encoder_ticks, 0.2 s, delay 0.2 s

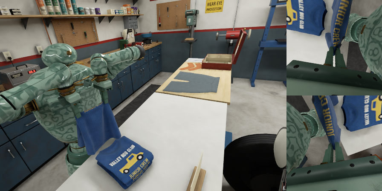R joints 120 29 -75 125 -105 120 -31, 343 -76 264, -1 5 -100, 100 0 -1, 8. L joints 135 33 -89 127 154 -102 35, 339 86 263, 0 -6 -100, -100 0 0, 8. Torso joints 238. Base. Camera 983 -276 631, -62 64 -45, 75 66 -8
3411,2376,1200,3466,857,3415,1697,8,3579,2425,1030,3494,3797,886,2448,8,238,0,0,2048

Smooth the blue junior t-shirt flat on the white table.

3414,2375,1199,3461,857,3416,1692,8,3579,2425,1029,3486,3800,880,2442,8,238,0,0,2048
